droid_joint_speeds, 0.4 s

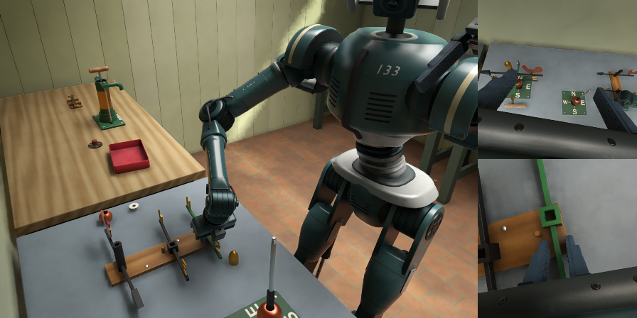R joints 55 28 -90 84 -129 98 161, 418 -214 30, -7 -46 -88, -99 15 0, 24. L joints 32 110 18 124 -68 73 27, 363 316 603, 76 -16 -63, -23 -97 -4, 110. Torso joints 444. Base. Camera 830 498 761, -51 -70 -50, -81 59 0

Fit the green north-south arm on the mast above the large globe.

[0.00, 0.00, 0.00, 0.01, 0.00, 0.00, 0.00, 1.00, 0.00, 0.00, 0.00, 0.00, 0.00, 0.00, 0.00, 0.00, 0.000, 0.000, 0.000, 0.000]
